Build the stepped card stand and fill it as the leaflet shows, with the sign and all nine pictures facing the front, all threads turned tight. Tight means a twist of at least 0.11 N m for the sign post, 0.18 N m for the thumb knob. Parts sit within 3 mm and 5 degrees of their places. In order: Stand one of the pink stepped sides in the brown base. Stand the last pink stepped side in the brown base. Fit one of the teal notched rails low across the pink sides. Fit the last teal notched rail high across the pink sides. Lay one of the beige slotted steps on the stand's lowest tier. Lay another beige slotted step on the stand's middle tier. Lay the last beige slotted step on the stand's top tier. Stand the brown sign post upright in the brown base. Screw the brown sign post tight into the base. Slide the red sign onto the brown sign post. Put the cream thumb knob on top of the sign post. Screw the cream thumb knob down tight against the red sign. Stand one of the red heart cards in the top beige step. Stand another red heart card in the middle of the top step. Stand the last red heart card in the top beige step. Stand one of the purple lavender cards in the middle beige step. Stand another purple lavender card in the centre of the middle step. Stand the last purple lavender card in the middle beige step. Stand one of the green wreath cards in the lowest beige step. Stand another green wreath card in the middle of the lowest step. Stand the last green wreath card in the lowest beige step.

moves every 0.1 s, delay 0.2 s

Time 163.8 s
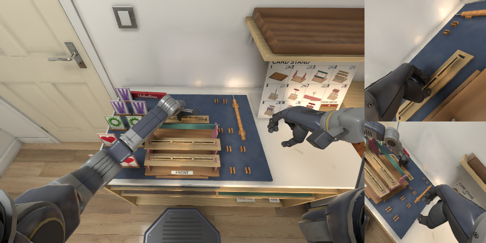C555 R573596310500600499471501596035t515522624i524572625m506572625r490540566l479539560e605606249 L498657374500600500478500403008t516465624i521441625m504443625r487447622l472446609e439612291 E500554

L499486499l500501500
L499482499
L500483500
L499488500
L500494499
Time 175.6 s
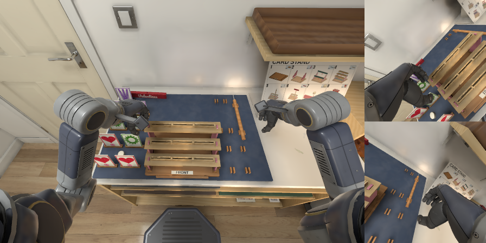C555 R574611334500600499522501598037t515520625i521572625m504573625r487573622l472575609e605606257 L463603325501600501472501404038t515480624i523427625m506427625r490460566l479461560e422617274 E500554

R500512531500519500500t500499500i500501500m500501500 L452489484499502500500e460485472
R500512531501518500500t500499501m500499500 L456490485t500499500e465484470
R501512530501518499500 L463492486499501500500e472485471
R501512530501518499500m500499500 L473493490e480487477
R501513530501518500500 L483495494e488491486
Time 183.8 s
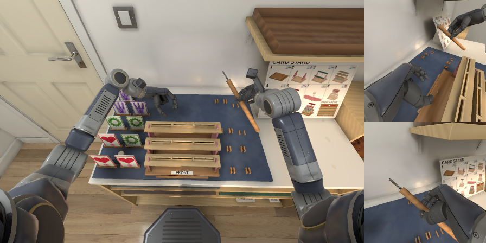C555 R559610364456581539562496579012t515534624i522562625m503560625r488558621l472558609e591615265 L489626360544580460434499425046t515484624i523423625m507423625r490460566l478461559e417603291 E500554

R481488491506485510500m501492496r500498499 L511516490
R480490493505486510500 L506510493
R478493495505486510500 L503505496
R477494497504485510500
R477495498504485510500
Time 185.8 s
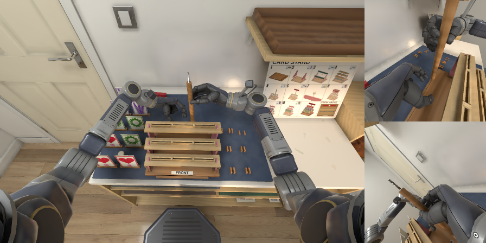C555 R509605356408511461460492591012t515534624i522562625m504560625r487558621l472558609e582615276 L497637356547576456432500427046t515484624i523423625m507423625r490460566l478461559e423608290 E500554

R489508491499496503500
R491506492
R495503495
hold
hold
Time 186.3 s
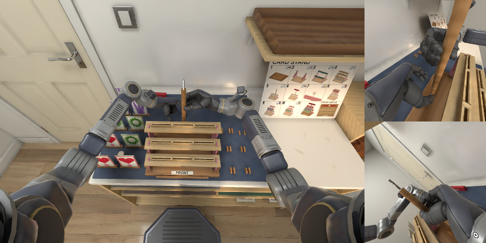C555 R503609352412503452452491587012t515534624i522562625m504560625r487558621l472558609e578616278 L497636356547576456432500427046t515484624i523423625m507423625r490460566l478461559e423608290 E500554

hold
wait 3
R500502499500500501500 L502504497t500496500i500501500m500501500
R500504499500500502500 L504509495t501489498i500505499m500505499r500500498l501499499
L507516492t500496500i500501500m500501500r501500500l501500500
R500500499501500501500 L509519491t500490498i500505499m500505499r500500499l500500499e503506495
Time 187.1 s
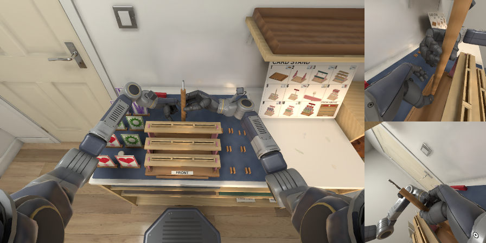C555 R503610352412502452452491587012t515534624i522562625m504560625r487558621l472558609e577616278 L498638356547576456432500427043t515481624i523424625m506424625r490460566l478461559e423608290 E500554

Re503497504 L509517491t499503501i500501501m500501501r500500501l500500501
Rt500522492i498487495m501491495 L506511494t500497500i500502500m500503500r499500500l500499500
L503505496t500506501i500499500m500499500r500500501l500500501
Lm500499500
hold
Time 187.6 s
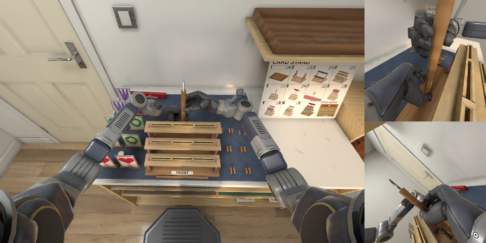C555 R503611352412501452452489587012t515534624i520561625m504560625r488558621l472558609e578616278 L502646352547576456432500427032t515475624i523428625m506428625r490460566l479461559e425611287 E500554

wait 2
R500499499
L500500499t500496500i500503500m500504500
L500502498t500495500i500504500m500505500
L501503497t500495500m500505500
Lt500496500i500503500m500505500
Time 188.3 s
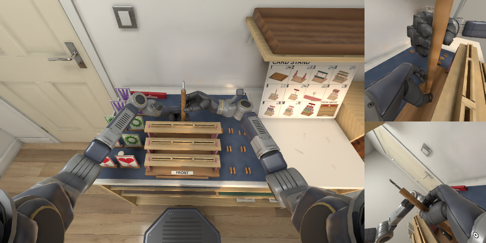C555 R503611352412501452452489587012t515533624i520561624m505560624r488558621l472558609e578616278 L502647352547576456432500427034t515478624i523428625m507429625r490460566l478461560e425611287 E500554

Lt500496500i500503500m500505500
Lt500496500i500504500m500505500
Lt500496500m500505500
Lt500496500i500504500m500505500
Lt500496500i500504500m500505500
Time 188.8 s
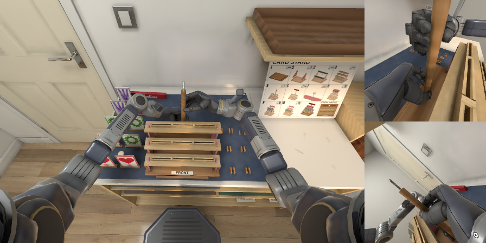C555 R503611352412501452452489587012t515533624i520561624m505560624r488558621l472558609e578616278 L502647352547576456432500427020t515471624i523434625m506437625r490460566l478461560e425612287 E500554

Lt500501500m499500500
Li500504501m500499500
Li500504500
Li500505500
Li500506500
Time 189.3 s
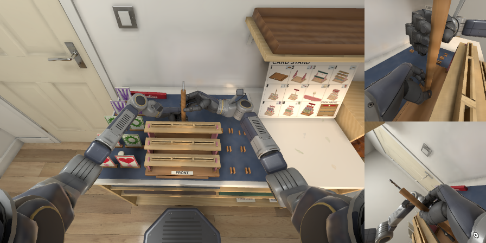C555 R503611352412501452452489587012t515533624i520561624m505559624r488558621l472558609e578616278 L502647352547576456432500427016t515471625i524439626m506439626r490460566l478461560e425612287 E500554

Lt500499500i500502500m500501500
Lt500494499i500501499m500503499r500500499l501500499
Lr500500497l501500497
Lt500494499i499502499m500503499
Li499503499r500500497
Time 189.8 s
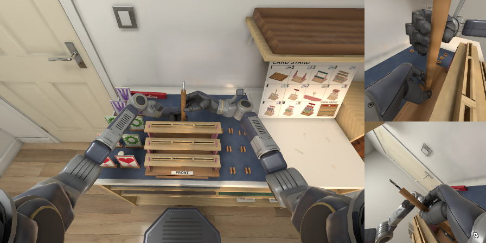C555 R503611352412501452452489587012t515533624i520561624m505560624r488558621l472558609e578616278 L502647352547576456432500427013t515470624i524442626m507440625r490460566l479461559e425612287 E500554

L500500499t501495499l500499498
R499501500i501488496m500492497r500499500 L499501500m499503499r500499498
R499503502 L499503501t501494499r500499498l500499498
R499503501 L499504501
R499503499 L500504500i499504499m500503499r500499498
R500503499 L500503499l500500499
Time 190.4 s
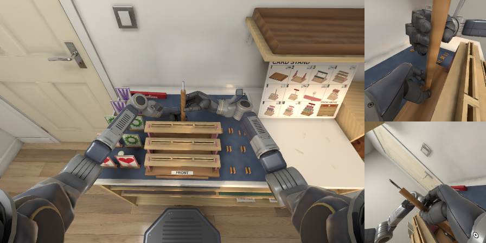C555 R503611353412501452452489587012t515533624i521561625m504560625r487558621l472558609e577615279 L502648352547576456432500427013t515469625i524442625m506440625r490459561l479460555e426611287 E500554

R500503499 L500503498t500493498m500503499
L500503499t500492498r499500499
Ll500499499
Lr500499499
Lr500499499
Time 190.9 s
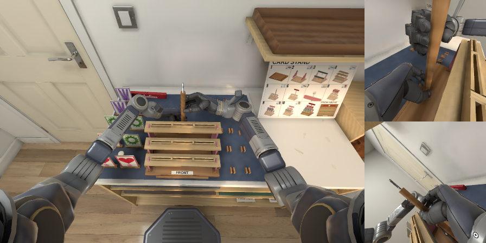C555 R503613353412501452452489587012t515533624i521561625m504560625r487558621l472558609e577616279 L502650353547576456432500427012t515469625i523443626m506441625r490458559l478460554e426612287 E500554

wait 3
R500501498 L500502499
R500504498t500517494i499490497m500494497 L500504499t500494498i500503499l500500499
R500503499t500506498i500497499m500498499r500499500 Lt500498500i500501500m500501500l500500499
Rt500499500i500501500m500501500r500501500l500501500 L500501499t500501500i500499500m500499500l500500501
R500499500500500500500t500499500i500503500m500503500r500503500l500503500 Lt500502500i500498500m500498500l500500501
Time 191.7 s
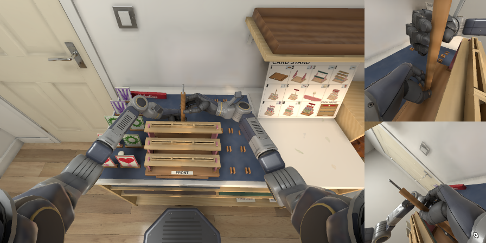C555 R503615353412501452452489587013t515532624i521561625m504560625r487558621l472558609e577616279 L502651353547576456432500427013t515469625i524443626m506441625r490458558l478459552e426612287 E500554

Rt500498500i500504500m500504500r500504500l500504500 Lt500503500i500496500m500496500
Rt500497499i500505500m500504500r500505500l500505500 Lt500504500i500495500m500495500
Rt501492499i500507500m500507500r500510500l499511500 Lt500507500i500489500m500491500r500502503l501501502
Ri500504501l500509500 Lt500504500r500502504l501501504
Rt500496501m500504501l501507500 Lr500500502l500500503
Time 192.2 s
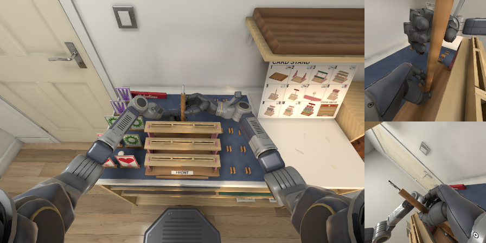C555 R503614353412501452452489587022t514528624i521567625m504565625r487563621l472564609e577616279 L502651353547576456432500427022t515474625i524438626m506436625r490458558l478459553e426612287 E500554

Rt500500501m500502501l501503500 Lr500500502l500500503
Lr500500502
Rt500501500i500501500 L500499499
Lr500500502
Lr500500502l501501501
Lr500500502
hold
Lr500501501l500500501
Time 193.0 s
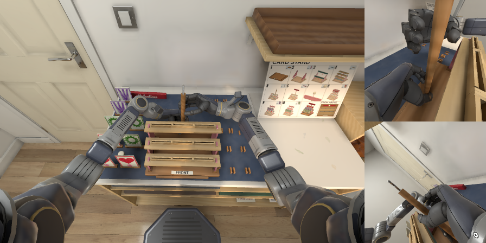C555 R503614353412501452452489587032t515523625i521571626m504570625r487570621l473573609e577616279 L502651353547576456432500427033t515477625i524430626m506430626r490459565l479461559e426612287 E500554

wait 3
R505499501 L498495501
R512499505t500498500i500502500m500502500r500502500l500502500 L494490504t500497500i500502500m500501500
R524497509499498500500 L489482508501497501500m500502500
R533494509498496499500r500502500 L485474512503494503500
R539487497498495499500 L482467514504490505500
R541480482497494498500e522494493 L480461515505487507500e482491501
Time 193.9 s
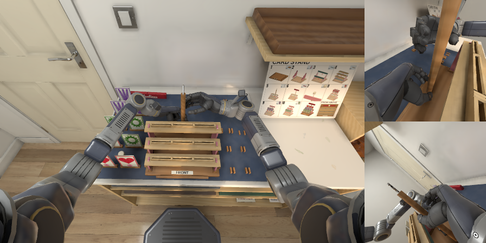C555 R509614355413501451451490587035t515522625i521572626m504572626r487572621l473574609e578614282 L499647355548577457433500426029t515475625i524431626m506431626r490460566l478461560e425611287 E500554

R537475470496494498500e523498484 L480457513505486508500
R532473465496493498500 L481455511505485508500
R530476470497493498500 L484454509504485508500
R529481479498494499500 L486453507503485508500
R522487487498496499500 L489452504503485509500
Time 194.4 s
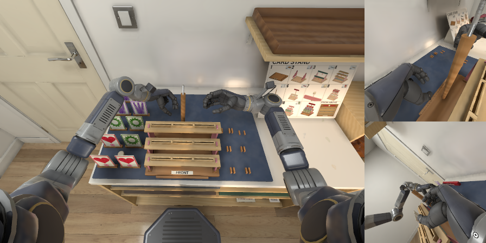C555 R529603346418500442442497582036t515521625i521573626m504572626r487573621l473574609e588611277 L488626364545586476453500412028t515474625i524432626m506432625r490460566l478461560e416606288 E500554

R513492492 L492451500503486509500e491473520
R506496495 L496450495502486509500e493469523
R501498497500499500500 L498450491502485509500e499466525
L501451488501485509500e505463527
L506452485500486509500e511458529
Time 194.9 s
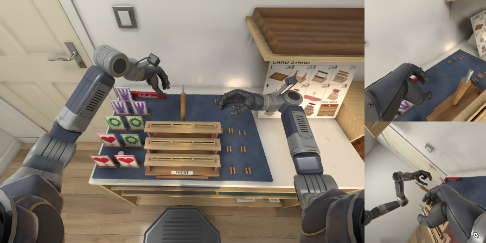C555 R540597339422500438438501578036t515521625i521573626m504572626r487573621l473574609e593610273 L483600366534594493480500402028t515474625i524432626m506432625r490460566l478461560e411593297 E500554

L512456481500486509500e520456530
R500500499 L520462477499485510500e524450529
L530481474498485510500e527447525
L537503476498486509500e530450519
L534524486498487508500e530462513
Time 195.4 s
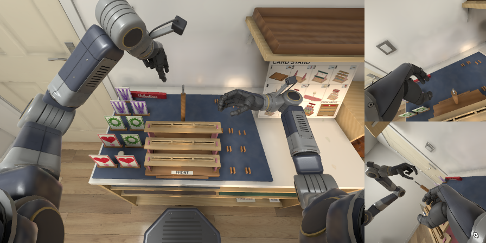C555 R540597339422500437437501578036t515521625i521573626m504572626r487573621l473574609e593610274 L487575358518598502509500400028t515474625i524432626m506432625r490460566l478461560e418570312 E500554

Re500499501 L526537497498487508500e528472509
L515539501498489506500e520481505
L505534500498493504500e511487502
L500524499499497501500e503496500
Re501498501 L499514498500499500500
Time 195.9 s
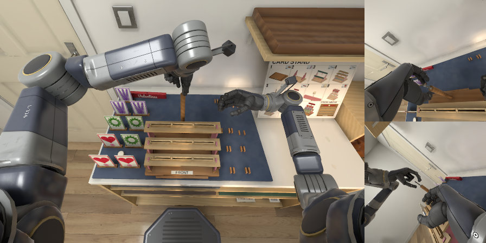C555 R539597339422500437437501578036t515521625i521573626m504572626r487573621l473574609e592610274 L502588352501600501533500406028t515474625i524432626m506432625r490460566l478461560e432550319 E500554

L499506499e501505501
Re500496501
Le500504500
hold
hold
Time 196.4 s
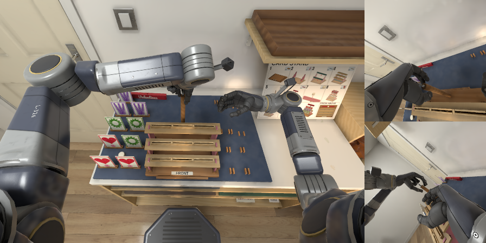C555 R540598339422500437437501578036t515521625i521573626m504572626r487573621l473574609e592610274 L502597352500600500536500407028t515474625i524432626m506432625r490460566l478461560e434552320 E500554

hold
hold
L498499498
R498499499 L497499498
L498500499
L499500499
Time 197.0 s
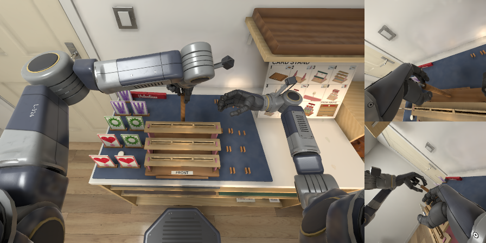C555 R540598339422500437437501578036t515521625i521573626m504572626r487573621l473574609e593610274 L502596352500600500536500407028t515474625i524432626m506432625r490460566l478461560e434551319 E500554

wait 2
Lt500494500i500506500m500505500
hold
Lt500494500i500506500m500506500
Lt500494500i500506500m500506500
Lt500494500i500506500m500506500
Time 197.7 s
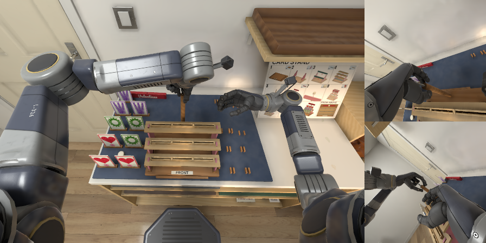C555 R539598339422500437437501578036t515521625i521573626m504572626r487573621l473574609e593610274 L502596352500600500536500407019t515470625i524436626m506435626r490460566l478461560e433551319 E500554

Lt500499499i500507499m500506499
Lt500493498i499503499m500503499
Lt501484495i499506498m500506497r500499498l501500498
Lt502475491i498509496m500509495r500500497
Lt503473490i498511496m499511495r500500497l501500497
